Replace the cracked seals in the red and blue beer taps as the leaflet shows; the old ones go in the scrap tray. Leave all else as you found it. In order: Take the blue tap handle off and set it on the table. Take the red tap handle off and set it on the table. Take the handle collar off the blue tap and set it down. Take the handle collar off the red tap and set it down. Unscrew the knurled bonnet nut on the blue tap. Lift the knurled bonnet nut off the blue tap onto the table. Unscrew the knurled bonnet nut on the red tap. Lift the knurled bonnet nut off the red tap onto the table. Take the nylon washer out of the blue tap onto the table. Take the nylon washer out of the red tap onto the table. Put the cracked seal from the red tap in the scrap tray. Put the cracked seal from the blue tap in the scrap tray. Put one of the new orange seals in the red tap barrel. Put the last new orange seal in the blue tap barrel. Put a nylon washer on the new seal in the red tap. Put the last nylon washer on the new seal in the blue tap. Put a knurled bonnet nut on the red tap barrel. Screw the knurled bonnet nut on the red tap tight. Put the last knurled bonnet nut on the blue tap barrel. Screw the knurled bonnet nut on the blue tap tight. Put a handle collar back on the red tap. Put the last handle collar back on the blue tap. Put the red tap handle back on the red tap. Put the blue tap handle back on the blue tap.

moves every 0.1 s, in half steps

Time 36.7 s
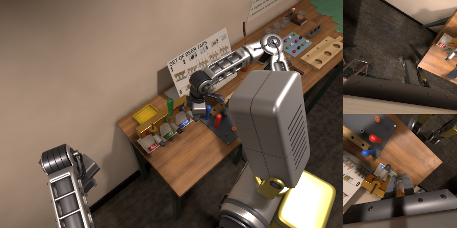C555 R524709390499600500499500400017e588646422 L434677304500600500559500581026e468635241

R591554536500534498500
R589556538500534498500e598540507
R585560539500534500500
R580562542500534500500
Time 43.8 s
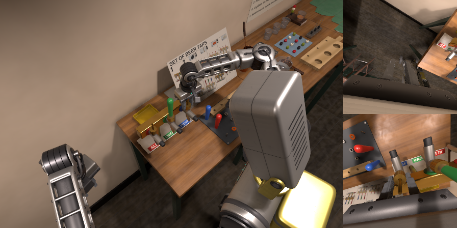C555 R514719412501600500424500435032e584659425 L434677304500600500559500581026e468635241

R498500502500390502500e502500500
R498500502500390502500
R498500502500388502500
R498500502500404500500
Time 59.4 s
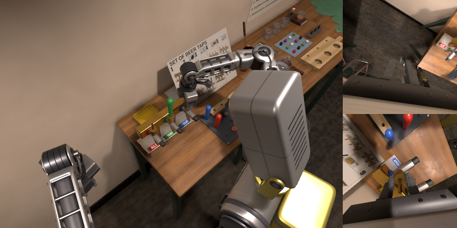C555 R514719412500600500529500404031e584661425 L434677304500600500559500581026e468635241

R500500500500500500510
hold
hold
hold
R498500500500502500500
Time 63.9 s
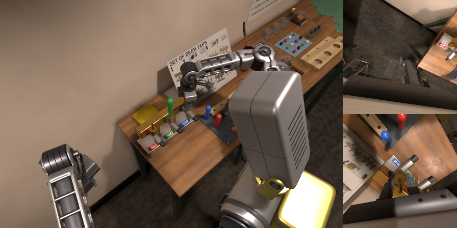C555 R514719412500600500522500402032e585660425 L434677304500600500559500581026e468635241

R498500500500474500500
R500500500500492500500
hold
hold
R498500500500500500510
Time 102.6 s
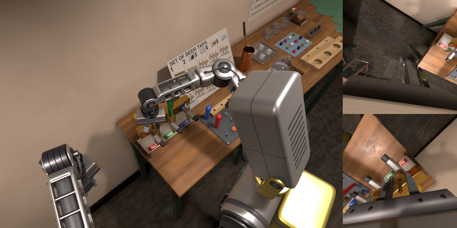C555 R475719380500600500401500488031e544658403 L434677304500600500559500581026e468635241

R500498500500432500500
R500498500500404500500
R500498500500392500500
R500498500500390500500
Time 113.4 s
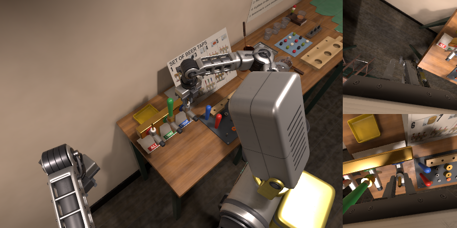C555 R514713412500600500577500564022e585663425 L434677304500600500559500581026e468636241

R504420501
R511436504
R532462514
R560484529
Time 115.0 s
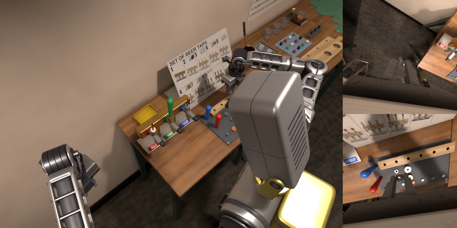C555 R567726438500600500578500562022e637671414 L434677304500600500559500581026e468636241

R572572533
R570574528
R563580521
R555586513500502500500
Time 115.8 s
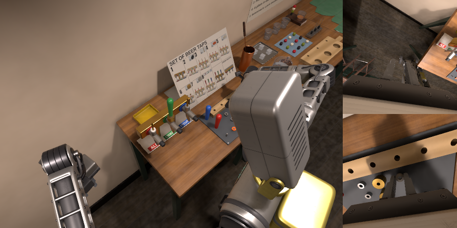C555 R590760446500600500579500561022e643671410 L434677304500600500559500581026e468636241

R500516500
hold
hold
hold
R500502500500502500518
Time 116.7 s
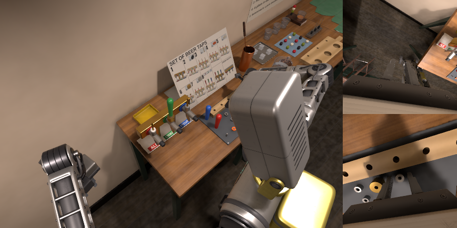C555 R590763446500600500580500560040e642672410 L434677304500600500559500581026e468636241

R498476500
R491454494
R476432484500498500500
R458424471e507504493
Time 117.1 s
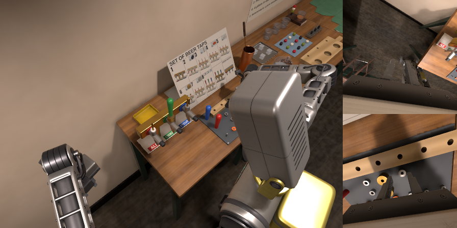C555 R589755445500600500580500560040e644671409 L434677304500600500559500581026e468636241

R442430458
R432440448
R427448441
R426456436500498500500
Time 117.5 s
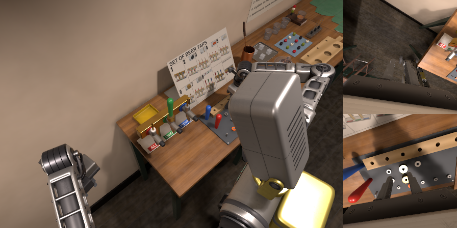C555 R574740434500600500579500561040e641672411 L434677304500600500559500581026e468636241

R424460434
R422464432e443494537
R423466430e433486537 Le498496498
R423468430
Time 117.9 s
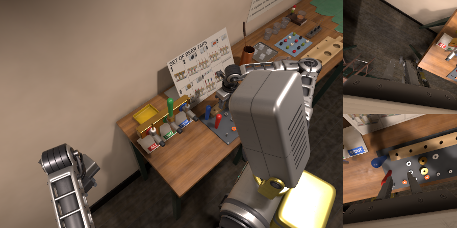C555 R557731419500600500579500562040e629671418 L434677304500600500559500581026e468635241

R424470432500498500500
R422472432
R420472432
R420474432
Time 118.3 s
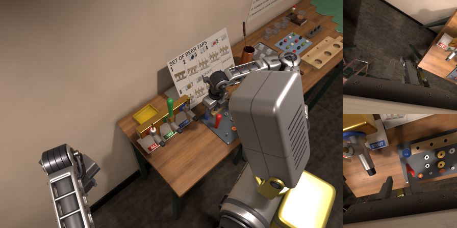C555 R540725405500600501578499562040e609668425 L434677304500600500559500581026e468636241

R420474433e393480508
R418476435498498500500e391478499
R416478437
R413478440
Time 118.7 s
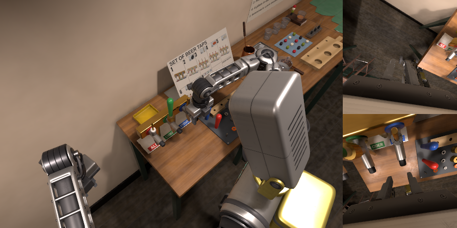C555 R523720391501600500578499563040e586664425 L434677304500600500559500581026e468636241

R412480444
R408482448500498502500
R405484453
R401486463
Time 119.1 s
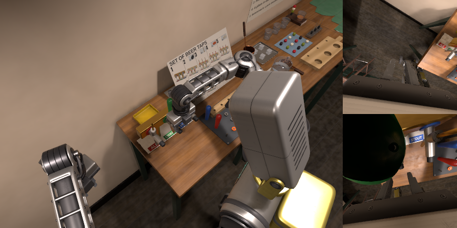C555 R503716380501600500577499563040e563662418 L434677304500600500559500581026e468636241

R397488474
R398494491
R405500510500498502500
R428508520
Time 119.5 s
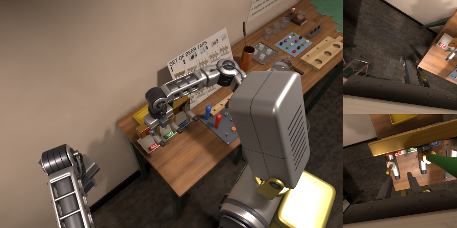C555 R481714377501600500577500564040e547662407 L434677303500600500559500581026e468636241

R458516521
R481520517
R494520509
R500516502
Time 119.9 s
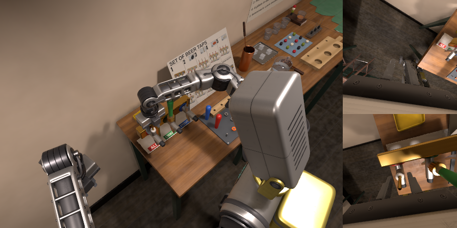C555 R475717380500600500577500564040e543664404 L434677304500600500559500581026e468636241

R500508500
hold
hold
R500500500500500500460
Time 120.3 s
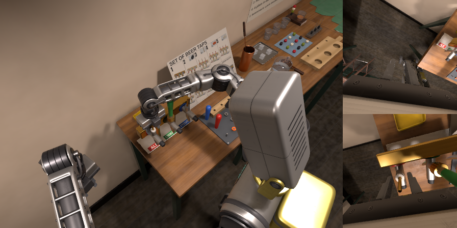C555 R475719380500600500577500564040e543665404 L434677304500600500559500581026e468636241

hold
hold
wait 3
R500490500
R500470500
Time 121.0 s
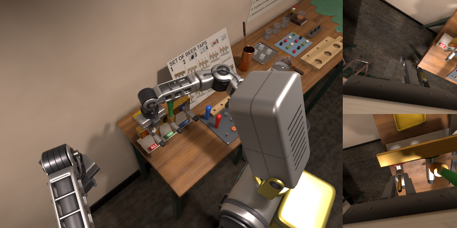C555 R475718380500600500577500564022e543664404 L434677304500600500559500581026e468636241

R500446500
R500424500e499456492
R504424501
R514444500
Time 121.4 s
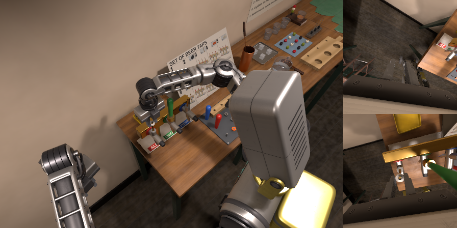C555 R475706380500600500577500564022e544657403 L434677304500600500559500581026e468635241

R536466504
R567482512
R592494522
R603504528
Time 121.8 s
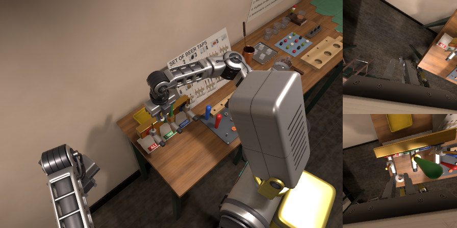C555 R488699382499600500577501564022e554655411 L434677304500600500559500581026e468635241

R602510532
R602514534
R601518538
R600522544
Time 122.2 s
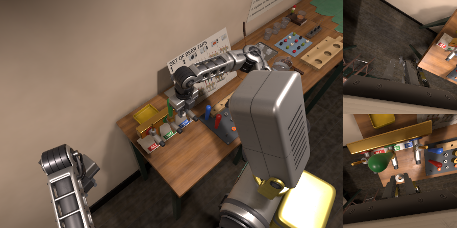C555 R510702389499600500577501564022e574657422 L434677304500600500559500581026e468635241

R598524545e603514524
R597526547500502498500
R595526549
R593528550
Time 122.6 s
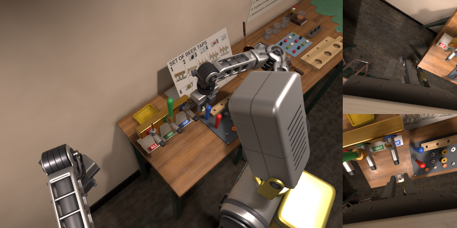C555 R531707399499600500577500563022e598662426 L434677304500600500559500581026e468636241

R593530550
R591532550
R588532552
R588534554
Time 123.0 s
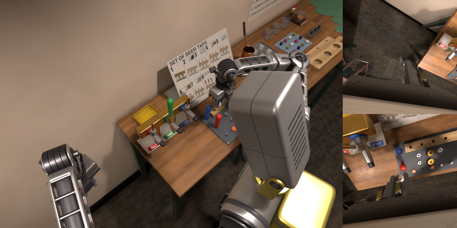C555 R551714410500600500577500564022e622668422 L434677304500600500559500581026e468636241

R586536553
R586540555
R584542555
R582546553
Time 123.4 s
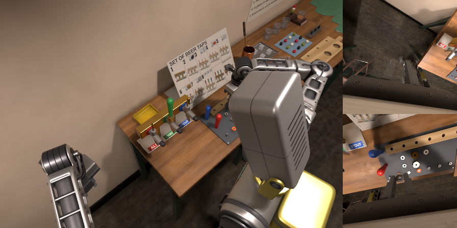C555 R570722422500600500577500564022e641671411 L434677304500600500559500581026e468636241

R580550552e557508451 Le500500498
R578554552e546508455
R573562547e535504463
R568572540e527498470
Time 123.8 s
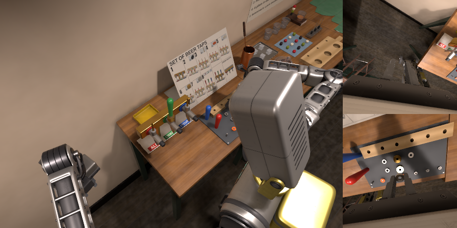C555 R585732431500600500577500563022e651672402 L434677304500600500559500581026e468636241

R557580532e513498482
R545590522e503498494
R531590511e493500505
R515580505
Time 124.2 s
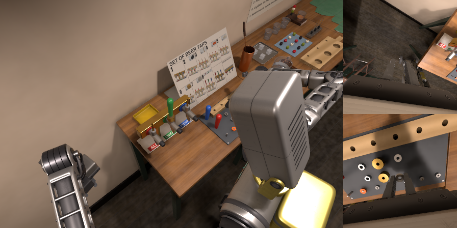C555 R597753437500600500577500564022e653672400 L434677304500600500559500581026e468636241

R506560501
R500536498500502500500
R500518500
hold
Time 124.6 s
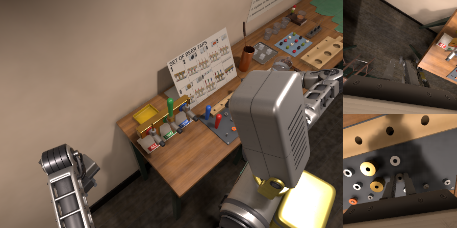C555 R598762437500600500578500563022e650672403 L434677304500600500559500581026e468636241

R500500500
hold
hold
R500500500500500500513
hold
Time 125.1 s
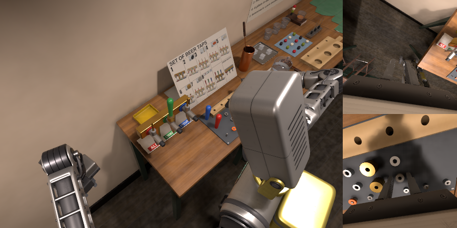C555 R598762437500600500578500563035e650672403 L434677304500600500559500581026e468636241

hold
hold
R500490500
R498474500
R489452496500496500500
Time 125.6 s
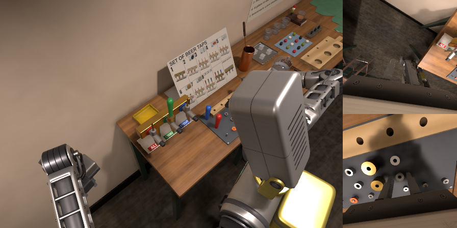C555 R598760437500600500578500563035e651671402 L434677304500600500559500581026e468636241

R471426493500492500500
R451414490500490500500
R434418485500490500500
R422426481500490500500
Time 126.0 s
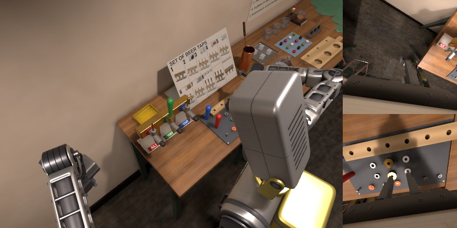C555 R588743435500600500573500568035e650671403 L434677303500600500559500581026e468636241

R416430479500490500500
R412434479500490500500
R408438478500490500500
R409440476498488500500
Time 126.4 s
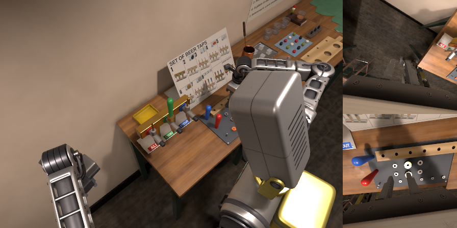C555 R569729431500600501568500573035e639671413 L434677304500600500559500581026e468636241

R409440476498488500500
R411440476500490500500
R413440477500490500500e415476534
R424448479500492500500e425474526
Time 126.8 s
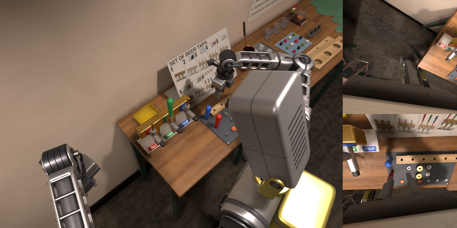C555 R552717426500600500563500578035e621668422 L434677304500600500559500581026e468635241

R444460482500494500500e447476515
R466478488500496500500e466488508
R487490496
hold
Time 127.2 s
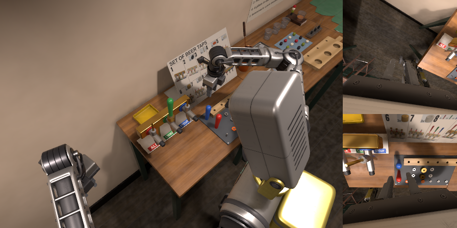C555 R541710423501600500559499581035e613664424 L434677304500600500559500581026e468636241

R500500500500500502500
hold
hold
B500500498
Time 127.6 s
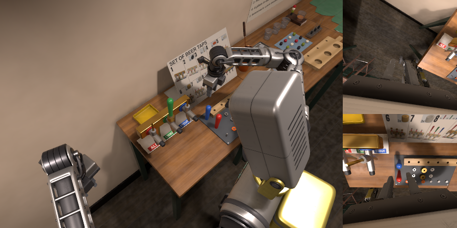C555 R541710423500600500559500581035e613665424 L434677304500600500559500581026e468636241

B500500491
B500500480
R502500502 L500500502 B500500468
B500500458
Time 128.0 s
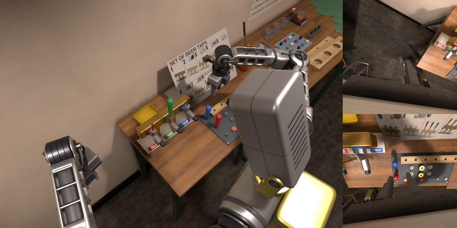C555 R548710425500600500563500577035e620665422 L434677311500600500563500577026e465636247

L502500502 B500500449
R502500500 L502500502 B500500441
B500500434
B500500429
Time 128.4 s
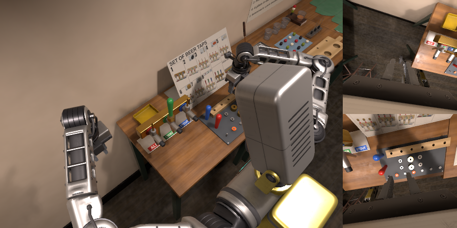C555 R570710427500600500576500565035e640665412 L438677335500600500576500565026e457636267

B500500425
B500500422
R502500500 L500498502 B500500420
B500500420
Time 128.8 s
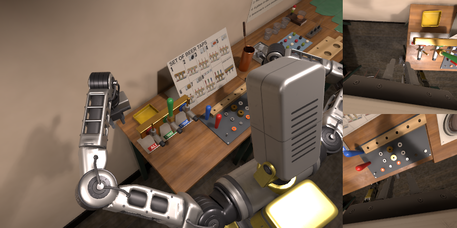C555 R596710425500600500587500549035e665665393 L448677362500600500587500549026e453636295

L502500500500502500500 B500500421
B500500425
B500500430
B500500436
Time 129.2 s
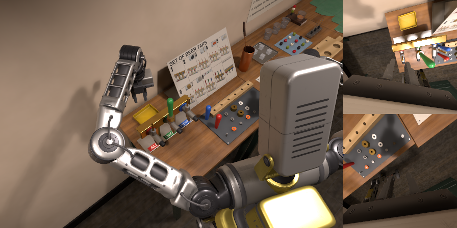C555 R628710415500600500597500525035e683665370 L469677392500600500597500524026e455635322

R498500500 B500500443
L498500498 B500500451
B500500460
R498500500 B500500470
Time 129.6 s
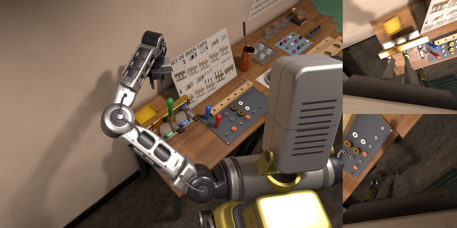C555 R645710406500600500600500510035e693665353 L484677406500600500600500509026e460636340

L498500500 B500500481
L498500500500498500500
R498500502 L496500499
hold
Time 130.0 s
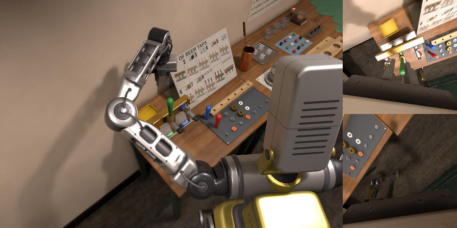C555 R648710403500600500600500506035e694665349 L487677409500600500600500507026e461636343

hold
hold
R479504504499498506491 L498490487500496500514
R454508508500498512500 L495484473500490500500
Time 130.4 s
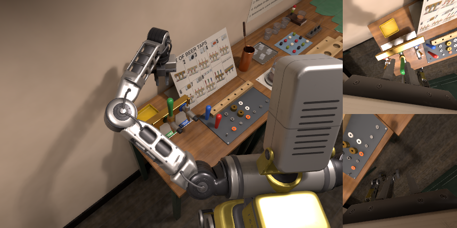C555 R647710403500600500600500507035e694665350 L487677409500600500600500507026e461636342

R425514509499498520500 L485494455500482500500
R403518510497498528500 L477512443500478500500
R389518507497498532500 L466540439500474500500
R386518505497498532500 L461568445500470500500
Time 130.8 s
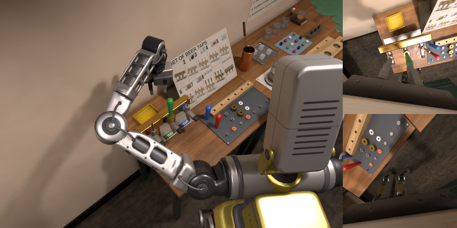C555 R627714406480598498598520508026e690666357 L482679397500600500597500523040e453640333

R385516498494500534500e473510538 L462584451500468500500e461554445
R385514494490502533500e472510536 L469592458498466500500e468556452
R388512489488504532500 L476594461498466500500e472566461
R387510487488506532500 L482596464500468500500e478566464
